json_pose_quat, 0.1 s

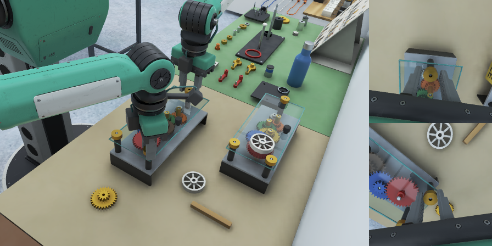R 561 -184 109, 0 0 -100, 78 -63 0, 24. L 513 70 109, 0 -1 -100, 100 -6 0, 34. Base. Camera 843 -570 605, -35 67 -65, 85 52 9
{"right": {"position": [0.561, -0.184, 0.109], "rotation": [0.001, -0.903, -0.429, -0.001], "gripper": 0.024}, "left": {"position": [0.513, 0.070, 0.109], "rotation": [0.003, 0.727, 0.686, -0.001], "gripper": 0.034}, "base": [0.000, 0.000, 0.000]}

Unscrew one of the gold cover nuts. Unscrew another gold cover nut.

{"right": {"position": [0.561, -0.185, 0.108], "rotation": [0.003, -0.904, -0.428, 0.000], "gripper": 0.039}, "left": {"rotation": [0.003, 0.729, 0.684, 0.000], "gripper": 0.037}}
